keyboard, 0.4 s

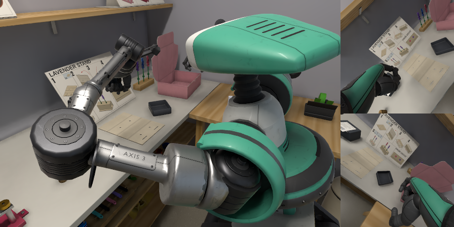R 116 330 991, 5 100 -3, -88 6 47, 29, tips 15 16 109, 16 77 108, 6 43 74, -10 40 66, -21 39 59. L -170 322 697, -1 100 3, 66 2 -75, 0, tips 32 -78 94, 28 -106 124, 6 -40 64, -10 -37 59, -22 -37 55. Base. Camera 556, -1 49 87, 100 2 0

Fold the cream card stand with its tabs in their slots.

R> a86 f32 s27 k2 l2 x1 thumb 1 3 -1 index 0 0 1 L> a8 f55 w4 i1 e16
